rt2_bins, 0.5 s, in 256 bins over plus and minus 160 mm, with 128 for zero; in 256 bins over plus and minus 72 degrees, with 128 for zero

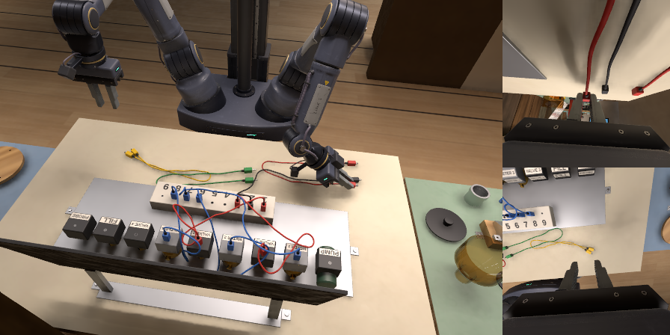R 412 -297 257, 0 -1 -100, -1 -100 1, 31. L 398 385 41, 1 78 -63, -100 1 1, 13. Base. Camera 1043 158 797, -65 -7 -75, -14 99 3

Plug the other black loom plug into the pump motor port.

0 128 128 128 128 128 128 184 136 127 112 128 128 124 183 128 128 128
